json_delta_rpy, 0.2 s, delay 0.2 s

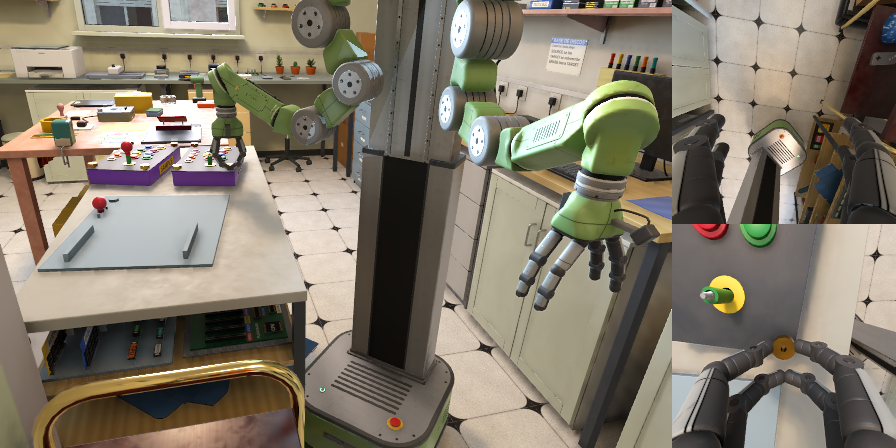R 97 -508 73, -1 -1 -100, -70 72 0, 19, tips 18 -17 146, 18 18 146, -18 6 142, -18 -5 142. L 417 463 138, 0 0 -100, 79 -62 0, 126, tips 18 74 147, 18 -74 147, -18 -74 147, -18 74 147. Base. Camera 1109 442 494, -80 -45 -41, -50 86 3

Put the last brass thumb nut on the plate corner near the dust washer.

{"right": {"position": {"x": 0.6, "y": -7.0, "z": 0.0}, "rotation": {"roll": -0.2, "pitch": -0.2, "yaw": -24.4}, "grip": 0.03}}
